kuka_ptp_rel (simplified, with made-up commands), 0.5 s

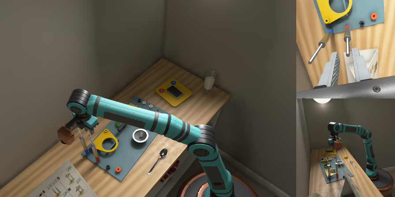R joints -51 16 60 -1 103 -65, 520 574 325, 1 0 -100, -89 -45 -1, 23. Base. Camera -181 640 1347, 56 -31 -77, -49 -87 0

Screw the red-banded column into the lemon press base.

PTP_REL {A1 -0.21, A2 -0.02, A3 0.02, A4 0.00, A5 -0.01, A6 0.21}
